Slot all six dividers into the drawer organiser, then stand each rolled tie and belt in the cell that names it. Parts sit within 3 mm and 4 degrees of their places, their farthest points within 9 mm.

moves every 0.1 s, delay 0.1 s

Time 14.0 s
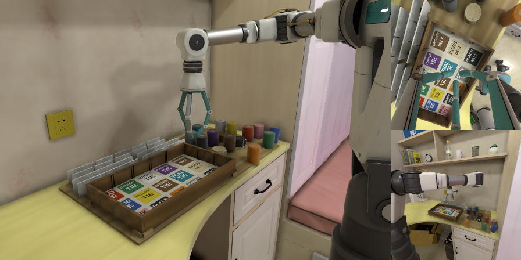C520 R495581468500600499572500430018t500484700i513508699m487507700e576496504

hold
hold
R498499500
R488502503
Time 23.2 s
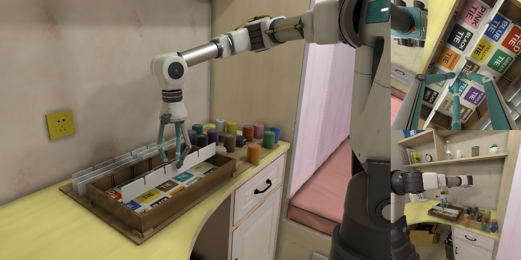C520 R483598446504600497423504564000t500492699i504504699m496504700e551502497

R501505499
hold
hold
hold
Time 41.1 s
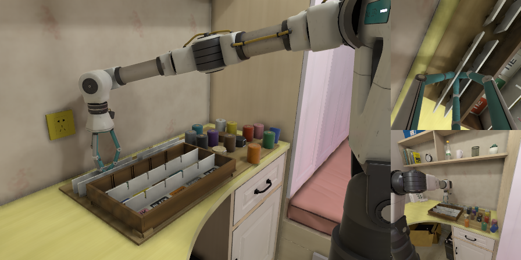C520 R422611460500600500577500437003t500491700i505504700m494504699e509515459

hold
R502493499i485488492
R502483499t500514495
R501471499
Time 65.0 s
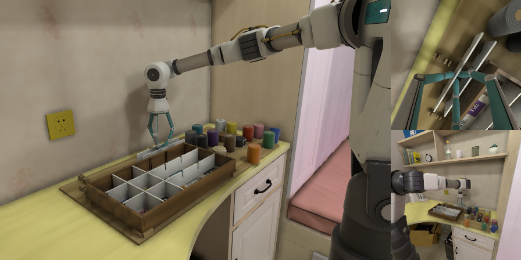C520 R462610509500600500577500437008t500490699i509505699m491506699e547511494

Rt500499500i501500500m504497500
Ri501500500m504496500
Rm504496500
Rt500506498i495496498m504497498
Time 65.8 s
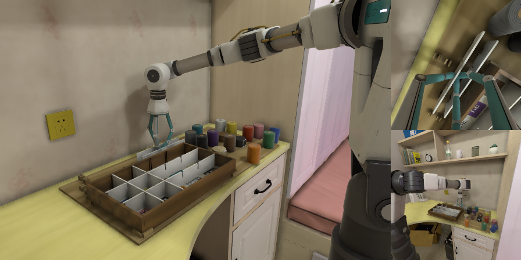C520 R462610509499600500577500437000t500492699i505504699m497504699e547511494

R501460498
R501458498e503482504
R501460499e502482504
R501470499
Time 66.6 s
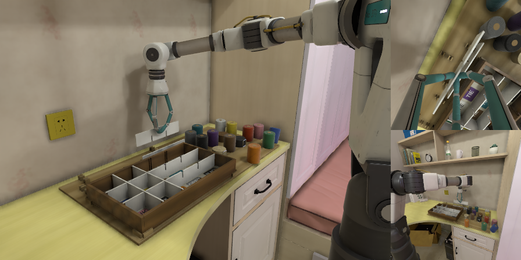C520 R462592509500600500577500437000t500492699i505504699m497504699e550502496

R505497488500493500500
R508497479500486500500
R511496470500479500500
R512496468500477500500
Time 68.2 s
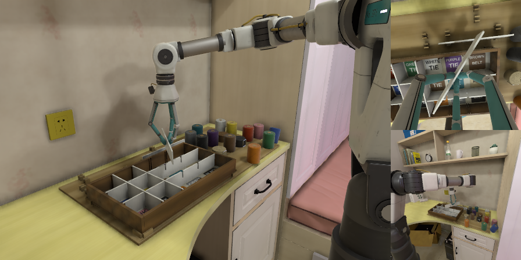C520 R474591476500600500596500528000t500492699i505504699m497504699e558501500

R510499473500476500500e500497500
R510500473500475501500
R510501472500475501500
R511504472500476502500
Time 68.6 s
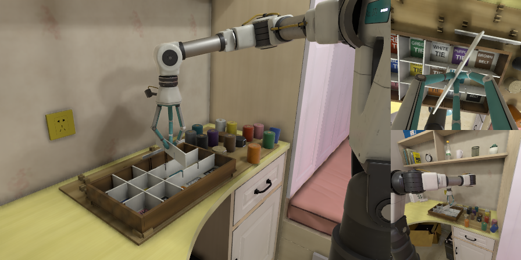C520 R477591467499600500584501554000t500492699i505504699m497504699e558500500

R511507473499477502500
R510508475498479503500
R507506483498486502500
R504503490499493502500
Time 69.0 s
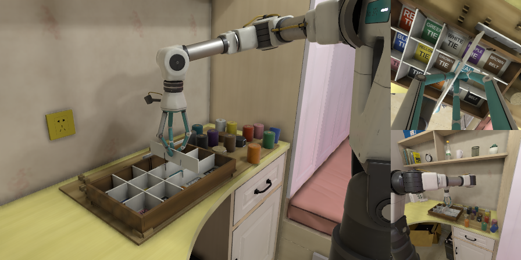C520 R480594458497600498567503575000t500492699i505504699m497504699e559501500

R501500496
R501499498500499500500
hold
hold
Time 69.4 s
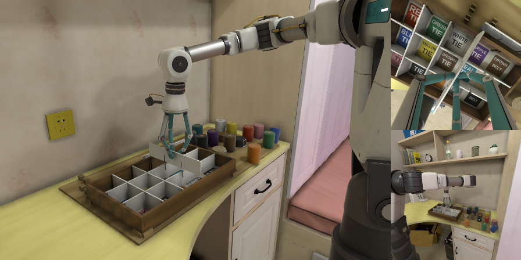C520 R480595457496600498564504577000t500492699i505504699m497504699e559502500

hold
R500501499
R500503499
R500506499501501500500
R501506499
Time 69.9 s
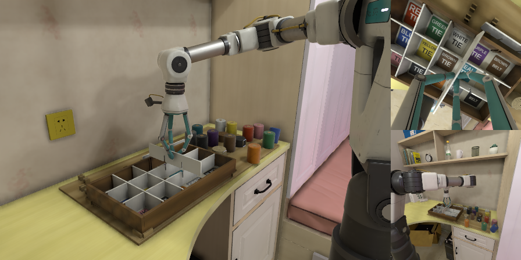C520 R480595457496600498563504577000t500492699i505504699m497504699e559502500

R501506499
R501506499
R500506499
R500506499
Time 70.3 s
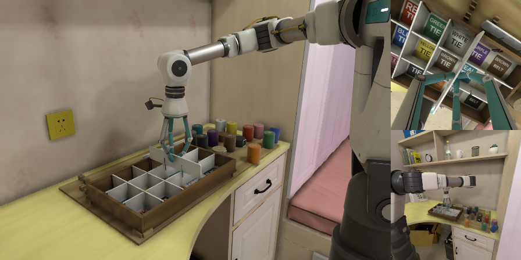C520 R480598457497600498564503577000t500492699i505504699m497504699e558503500

hold
R501503499
hold
hold
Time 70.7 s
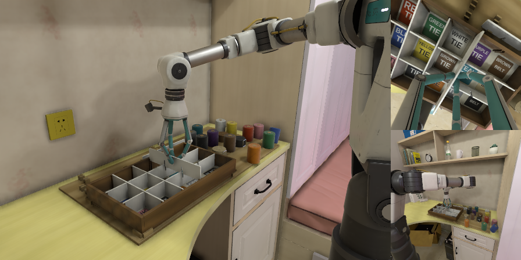C520 R480599457496600498564504577000t500492699i505504699m497504698e558504499

hold
Rt500508497i492495496m508494496
Rt500501500i500500501m501500500
Rt500499500i501500500m499500500
Rt500498500i501500500m499500500
Rt500498499i501500499m498500499
Rt500498500i502501500m498501500
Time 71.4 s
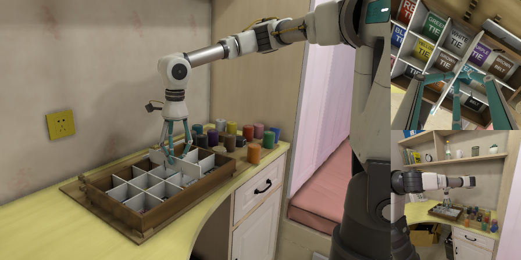C520 R480600457496600498564504577005t500489699i507505699m495505699e558504499

Rt500492500i508504500m489505500
hold
Rt500496500
Ri503501501m498500501
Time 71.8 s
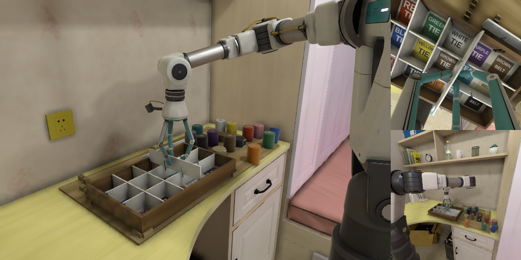C520 R480600457496600498564504577022t500482699i514509699m485509699e558504499

R500490498t500494501i506503501m495502501
R500474498t500488500i511506500m490505500
R497467493501500499500t500484500i514508500m486508500
R492472485502499498500t500484500i515509500m485509500
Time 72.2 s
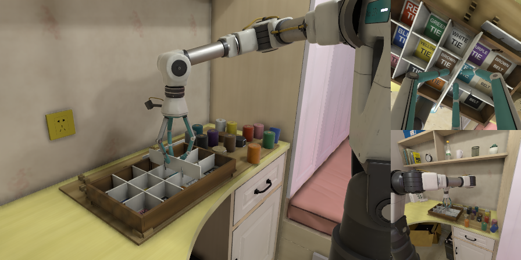C520 R480596457496600498564504577040t500473699i523513700m478513699e558503500

R490487480502499497500t500485500i514508500m486508500
R491498483501499497500t500490500
R495505490m495503500
R499509496
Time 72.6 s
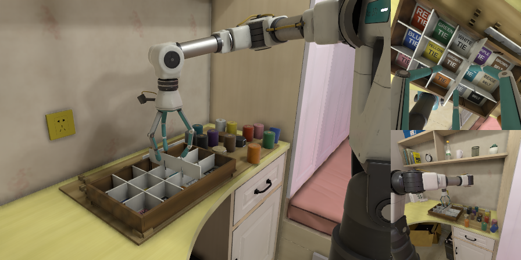C520 R477591452500600500563500577076t500455699i538522700m462522699e553501498

R501514498
R501522499
R501528499e498509498
R501532499
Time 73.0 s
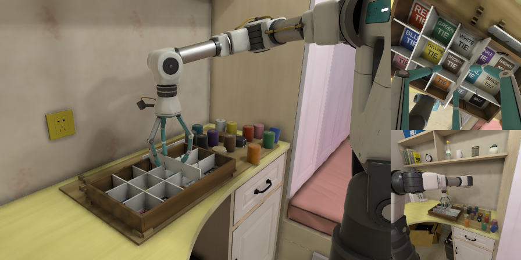C520 R477596451500600500563500577078t500455699i539523699m461523699e551503497

R501526500
R501516499
Ri501500500
Ri501500501
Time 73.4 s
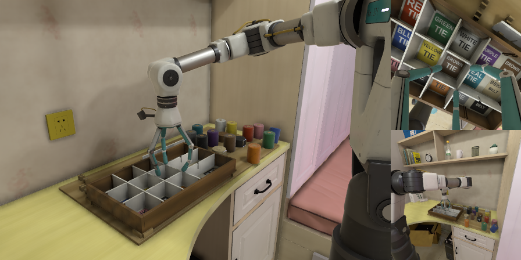C520 R477603452500600500563500577078t500455699i539523699m461523699e550506496

Ri501499501m499499501
hold
R501503500500501500500
R501494502500502500500
R500485505500505500500t500503500i499498501m502498501
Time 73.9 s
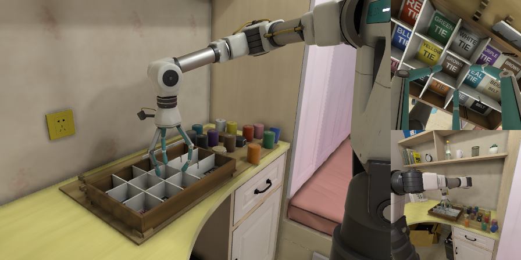C520 R477603452500600501564499577078t500455699i539523699m461523699e549506496

R499483512499511501500t500508500i493496500m507496500
R498487519500518501500t500512500i489494500m511494500
R497495524500522501500t500512500i489494500m511494500
R496499526500523500500t500512500i489494500m510494500
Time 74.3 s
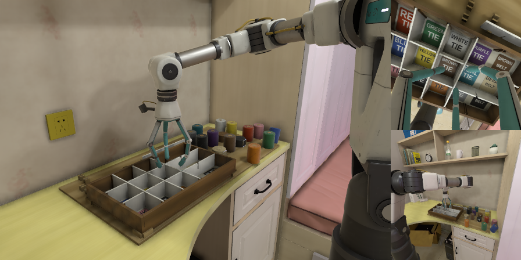C520 R476599456500600500574500567058t500465699i531517700m469518700e552504497

R496500526500524500500t500512500i489494500m511494500
R497500527500524500500t500512500i489494500m511494500
R497501526500524500500t500506500i495497500m506497500
R496501526500523500500t500505499i493496498m506496498
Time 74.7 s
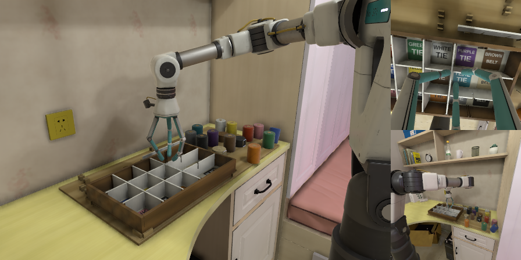C520 R475600466500600500590500544027t500481699i518510700m482510700e554504498

R496501526501524500500t500502500i498499500m502499500
R496500526501524501500t500502499i497498499m503498499
R496500526501524501500t500507498i491495497m509495497
R496500527500524501500t500500501i499500500m501500500e502498501
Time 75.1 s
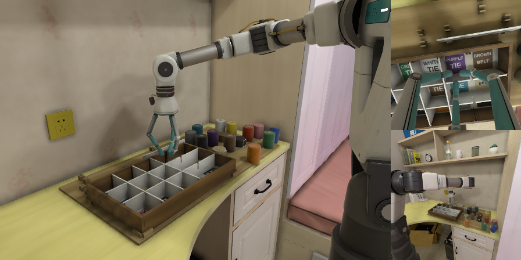C520 R473600475500600500599500517019t500484699i514508699m486508699e556505498

R496501527500523500500t500504500i495497499m505497499
R496501527500523500500t500497501i504503502m496502502
R496500526500523500500
R497500526500524500500
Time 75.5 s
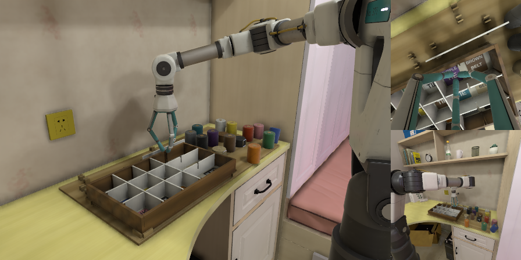C520 R471601485500600500599500489013t500486699i511506698m489506698e557504499

R496500526501524500500
R496500526501524500500
R496500526501524500500
R497500526500524500500
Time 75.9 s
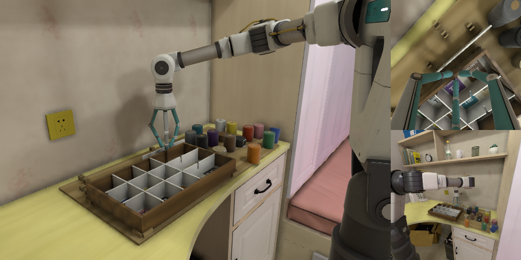C520 R470602494500600500592500462018t500484699i513508699m487507699e556505498

R497501525500523501500
R497501522500520501500
R498500515501514500500
R499499507501507500500
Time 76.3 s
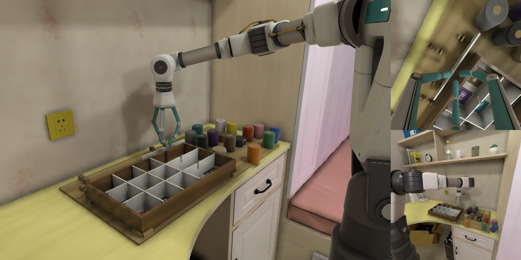C520 R469602503500600500579500439018t500484699i513508699m487507699e555506498

hold
hold
hold
R501506498
R501515498t500501500i499499500m501499500
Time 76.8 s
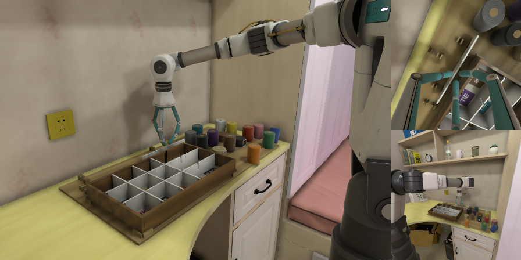C520 R468602504500600500577500436018t500484699i513508699m487507699e555506498

R501522498t500504500i497498500m503498500
R500522498
R500515498t500504500i496498500m503498500
Rt500504500i497498500m503498500
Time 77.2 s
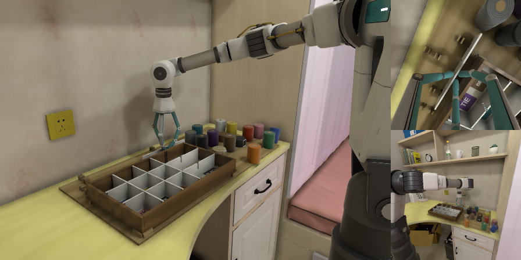C520 R468609504500600500577500436012t500488699i510506699m489506699e554509497

Ri497498500m503498500
Rt500499500i496498500m503498500
Ri501500500m504498500
Rt500499500m504498500
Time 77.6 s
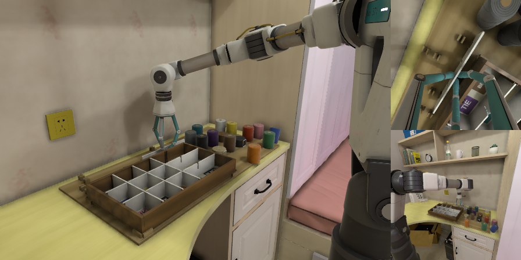C520 R468611504500600500577500436006t500490699i507505699m492505699e553510497

Rm504498500
R501497499i498499500m501499500
R501488499t500506498i491495497m507495497
R501477499t500512495i484491493m513491493
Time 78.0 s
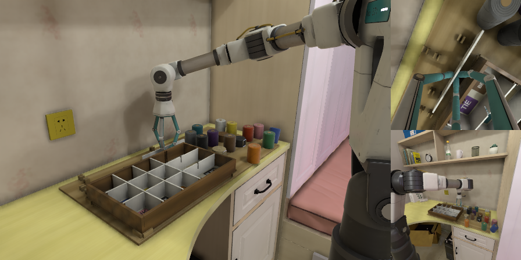C520 R468611504500600500577500436006t500488699i508505699m496503700e553510497

R501465498t500515494i482490491m517489490
R501458498m517490491
R501459498499500500500
R501464499
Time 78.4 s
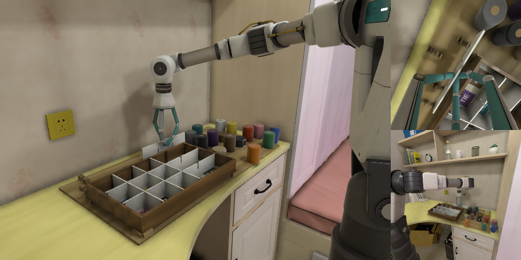C520 R468602504500600501577501436000t500491698i505503698m497503698e555506498

R501476499
hold
hold
hold
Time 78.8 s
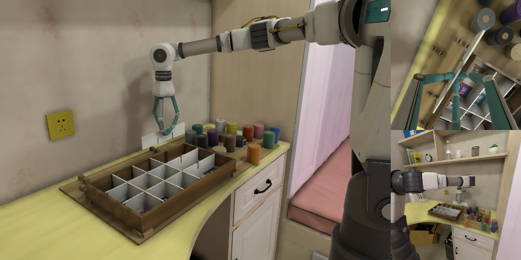C520 R468593504500600500577500436000t500491698i505503698m497503698e556503499

hold
R505497493501493500500
R510497487501486500500
R514496482500479500500
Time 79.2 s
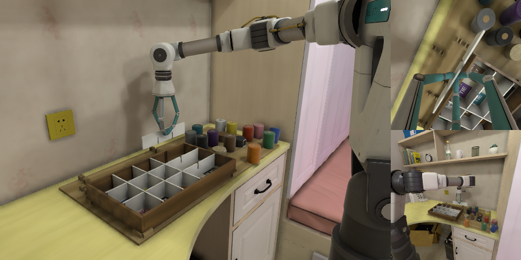C520 R469592503500600500579500439000t500491698i505503698m497503698e557502499

R516496480500477500500
R516496480500476500500e512497504
R515497480500475500500e512496504
R515497481500475500500e512495504
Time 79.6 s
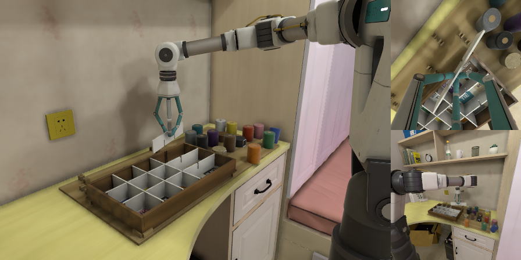C520 R474592497500600500593500463000t500491698i505503698m497503698e561502501

R515498481500475500500
R514498482500475500500
R514498482500476499500
R514498482500476499500
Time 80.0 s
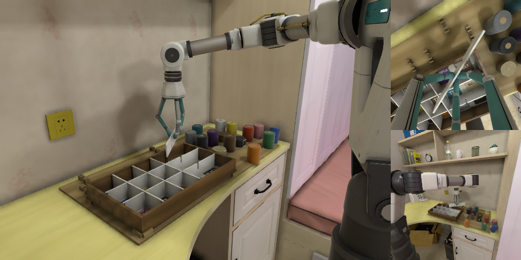C520 R478591491499600500600501492000t500491698i505503698m497503698e565500502

R514498482500476499500
R513498483499475500500
R513498483499475500500
R513499483500475500500
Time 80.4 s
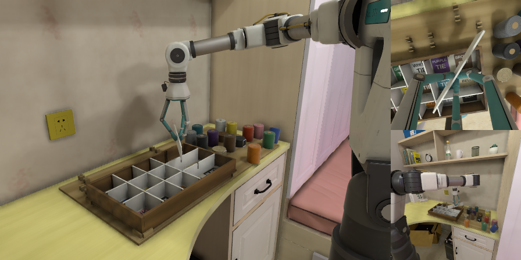C520 R483591485500600500598500520000t500491698i505503698m497503698e568500503

R513499483500476500500
R513499483500476500500
R514500483500476500500
R514502482500475500500
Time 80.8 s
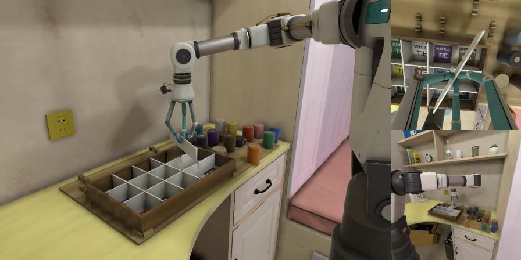C520 R487591480500600500588500548000t500491698i505503698m497503698e571500503

R514504482500475500500
R513507482499476501500
R512508484499479501500
R509506489499486501500
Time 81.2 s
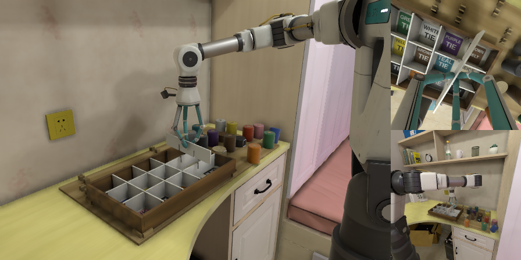C520 R491593474499600500571501571000t500491698i505503698m497503698e573500504

hold
hold
R501499498500499500500
hold
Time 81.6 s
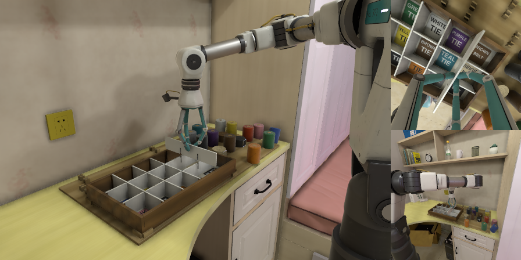C520 R493595472499600499564502577000t500491698i505503698m497503698e575501504

hold
R500501499
R499504499
R499506499
R500506499
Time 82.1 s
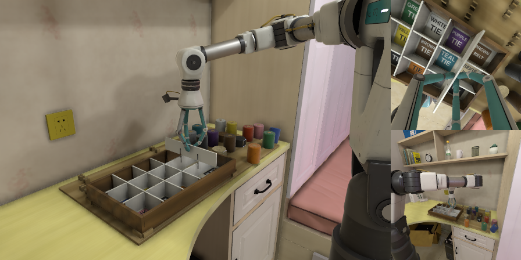C520 R493595472499600499563502577000t500491698i505503698m497503698e574501504

R501506499
R501506499
R501506499
R501506499
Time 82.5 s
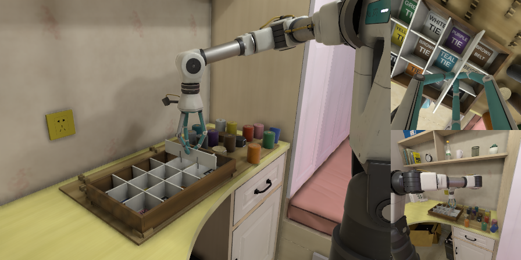C520 R493598472499600499563502577000t500491698i505503698m497503698e574502503

R501505499
hold
hold
hold
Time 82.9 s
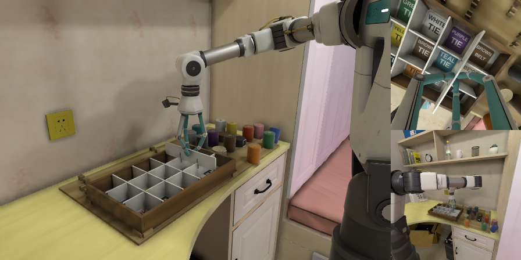C520 R493600472499600499563502577000t500491698i505503698m497503698e574502503

Rt500510497i488493495m513492494
Rt500503499i496497498m504497498
Rt500499500i501500500m499500500
Rt500499500i501501500m499501500
Rt500498500i501501500m499501500
Rt500498500i502501500m498501500
